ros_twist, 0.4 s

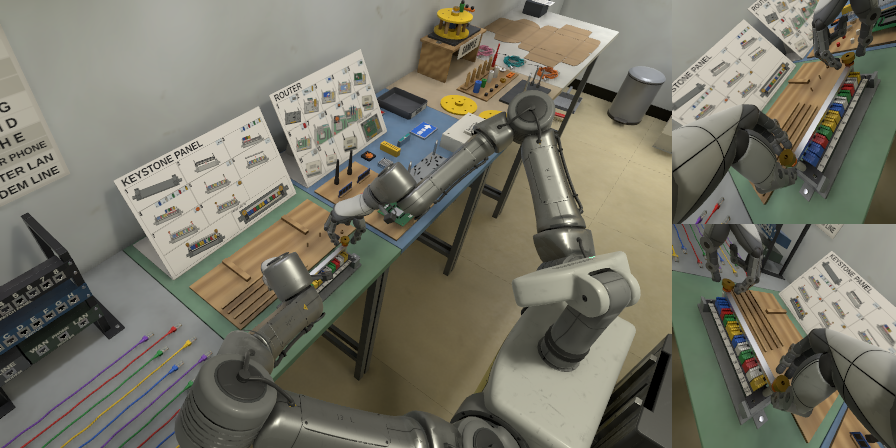R 609 -131 94, 0 0 -100, 83 56 0, 28, tips 15 28 134, 25 73 136, 7 73 135, -11 43 71. L 608 108 93, 0 0 -100, -87 49 0, 29, tips 15 -28 134, 26 -73 135, 7 -73 135, -11 -44 71. Base. Camera 122 562 995, 42 -57 -71, -77 -64 5

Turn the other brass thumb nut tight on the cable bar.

right_twist: {linear: {x: 0.002, y: -0.001, z: 0.000}, angular: {x: -0.01, y: -0.01, z: 1.04}}
right_gripper: {position: 0.028}
right_thumb: {thumb_x: 0.000, thumb_y: 0.000, thumb_z: 0.000}
right_index: {index_x: 0.000, index_y: 0.000, index_z: 0.000}
right_middle: {middle_x: 0.000, middle_y: 0.000, middle_z: 0.000}
right_ring: {ring_x: 0.000, ring_y: 0.000, ring_z: 0.000}
left_twist: {linear: {x: -0.001, y: 0.001, z: 0.001}, angular: {x: 0.00, y: -0.01, z: 1.05}}
left_gripper: {position: 0.028}
left_thumb: {thumb_x: 0.000, thumb_y: 0.000, thumb_z: 0.000}
left_index: {index_x: 0.000, index_y: 0.000, index_z: 0.000}
left_middle: {middle_x: 0.000, middle_y: 0.000, middle_z: 0.000}
left_ring: {ring_x: 0.000, ring_y: 0.000, ring_z: 0.000}
cmd_vel: {linear: {x: 0.000, y: 0.000}, angular: {z: 0.000}}
